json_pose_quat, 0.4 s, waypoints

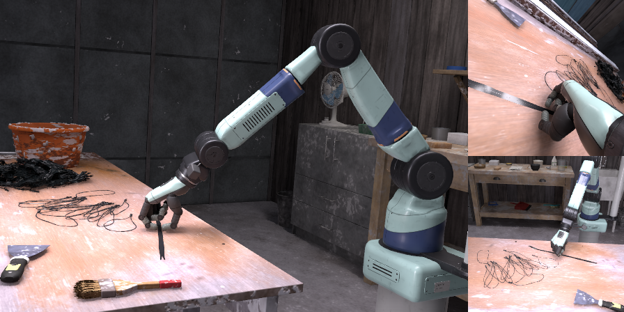R 274 580 -1, 0 -1 -100, 51 86 -1, 2, tips 17 34 107, 18 58 108, 6 44 69, -10 40 62, -22 40 56. Camera -969 1055 387, 87 -47 -14, -46 -88 7
{"arm": {"position": [0.274, 0.580, -0.001], "rotation": [0.002, 0.265, 0.964, -0.004], "gripper": 0.002, "thumb": [0.017, 0.034, 0.107], "index": [0.018, 0.058, 0.108], "middle": [0.006, 0.044, 0.069], "ring": [-0.010, 0.040, 0.062], "little": [-0.022, 0.040, 0.056]}}

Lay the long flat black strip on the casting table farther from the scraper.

{"arm": {"gripper": 0.024, "thumb": [0.017, 0.020, 0.106], "index": [0.016, 0.073, 0.107], "middle": [0.006, 0.044, 0.075], "ring": [-0.010, 0.040, 0.065], "little": [-0.022, 0.040, 0.058]}}
